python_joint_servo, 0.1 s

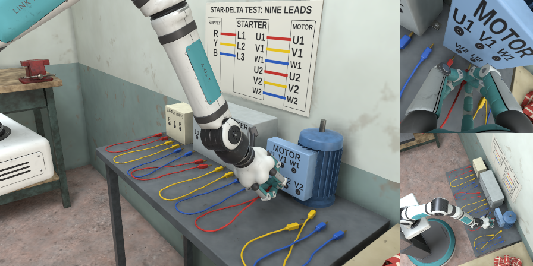R joints 32 47 110 -35 -23 127, 635 -299 62, 68 -17 -72, -44 -87 -21, 7, tips 0 -11 139, 7 -3 137, 6 7 138, -3 13 140, -11 -9 141. Torso joints 718. Base. Camera -56 -674 493, 69 63 -35, 68 -74 0
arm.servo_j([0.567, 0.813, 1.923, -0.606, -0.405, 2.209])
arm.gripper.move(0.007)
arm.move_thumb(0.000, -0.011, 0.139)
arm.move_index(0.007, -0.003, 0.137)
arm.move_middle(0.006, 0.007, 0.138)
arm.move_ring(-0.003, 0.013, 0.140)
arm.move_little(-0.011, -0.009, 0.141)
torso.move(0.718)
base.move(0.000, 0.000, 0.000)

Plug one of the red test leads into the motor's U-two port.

arm.servo_j([0.552, 0.824, 1.880, -0.619, -0.344, 2.263])
arm.gripper.move(0.000)
arm.move_thumb(0.000, 0.000, 0.132)
arm.move_index(-0.008, 0.002, 0.125)
arm.move_middle(-0.006, -0.008, 0.124)
arm.move_ring(0.006, -0.008, 0.123)
arm.move_little(0.010, 0.005, 0.123)
